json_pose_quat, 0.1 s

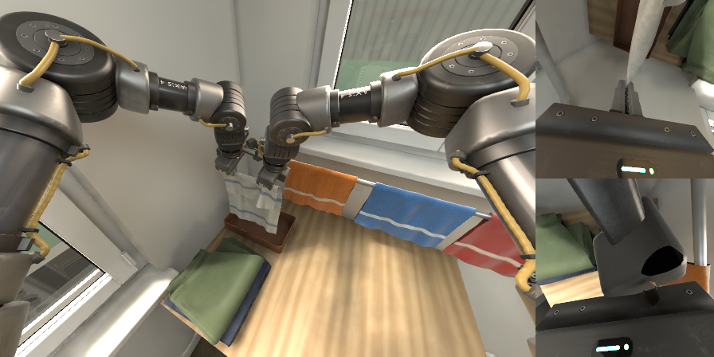R 581 25 359, 36 15 -92, 87 -40 28, 2. L 641 155 359, 36 15 -92, -87 40 -28, 3. Base. Head 3 39. Camera 136 4 743, 78 4 -63, 5 -100 0
{"right": {"position": [0.581, 0.025, 0.359], "rotation": [0.038, 0.814, 0.545, 0.199], "gripper": 0.002}, "left": {"position": [0.641, 0.155, 0.359], "rotation": [0.197, -0.546, 0.813, -0.040], "gripper": 0.003}, "base": [0.000, 0.000, 0.000], "head": [0.051, 0.680]}

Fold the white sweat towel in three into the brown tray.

{"right": {"gripper": 0.000}, "left": {"gripper": 0.005}}
